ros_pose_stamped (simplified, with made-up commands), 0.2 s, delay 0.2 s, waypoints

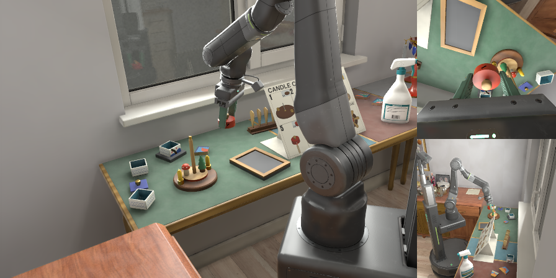R 402 -253 191, 20 -4 -98, 14 99 -1, 53. Base. Camera 30 753 645, 36 -83 -43, -93 -36 -9
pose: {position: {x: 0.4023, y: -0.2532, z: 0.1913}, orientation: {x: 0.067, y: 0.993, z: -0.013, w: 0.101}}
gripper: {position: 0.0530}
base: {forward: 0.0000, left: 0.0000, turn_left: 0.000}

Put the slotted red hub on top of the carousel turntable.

pose: {position: {x: 0.4845, y: -0.2020, z: 0.2093}, orientation: {x: 0.009, y: 0.995, z: -0.005, w: 0.100}}
gripper: {position: 0.0415}
base: {forward: -0.0003, left: 0.0003, turn_left: 0.000}
